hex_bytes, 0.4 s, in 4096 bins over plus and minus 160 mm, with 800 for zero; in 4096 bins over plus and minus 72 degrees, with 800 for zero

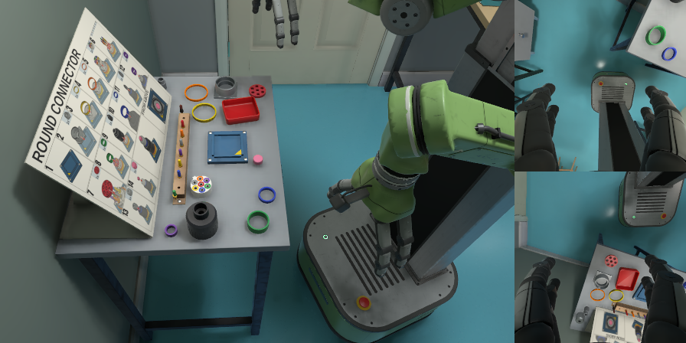R 64 573 860, 0 100 0, 40 0 -92, 126, tips 18 -74 147, 18 74 147, -18 74 147, -18 -74 147. L 199 573 308, 0 100 0, -40 0 92, 126, tips 18 74 147, 18 -74 147, -18 -74 147, -18 74 147. Base. Camera 749, 3 81 58, 100 -4 0

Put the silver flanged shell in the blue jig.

7588078757FE80095605B8008598008007B38008007B380080084C8008217C6800800800800000800800800800800800800800800800800800800800800
